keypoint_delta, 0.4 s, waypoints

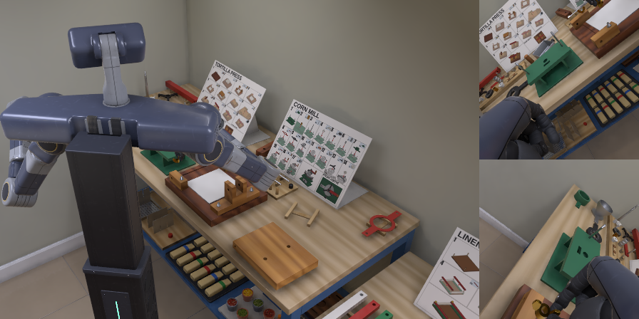R -217 1003 1558, 0 100 1, -61 -1 79, 0, tips 15 40 123, 16 53 125, 7 45 62, -10 42 56, -22 42 51. L -637 963 1533, 0 100 0, -79 0 -62, 9, tips 18 -30 107, 18 -64 108, 7 -44 74, -10 -40 66, -21 -39 60. Base. Camera 1172, 1 54 84, 100 -1 0

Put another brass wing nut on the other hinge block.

R498502507500501498500501498t502511496i501489496m500500500r500500500l501499501 L498503507497500495504500501t500500501i500500500m500500500r500500500l500500500 B490495499
